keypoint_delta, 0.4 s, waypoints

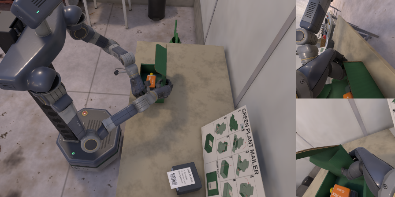R 102 969 766, 6 34 94, 100 0 -6, 14, tips 16 34 123, 21 62 124, 4 64 124, -12 64 121, -27 63 110. L -14 1060 720, 51 86 -4, 6 1 100, 4, tips 13 -37 123, 23 -55 126, 3 -55 126, -13 -56 121, -31 -51 110. Base. Camera 1119, 1 83 55, 100 -1 0

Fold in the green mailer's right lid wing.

R499501498498498501506498499t500498500i500501499m500501499r500500500l500502500 L502506499497501496498501505t508468485i497519492m501511495r500502499l503501499 B500500500
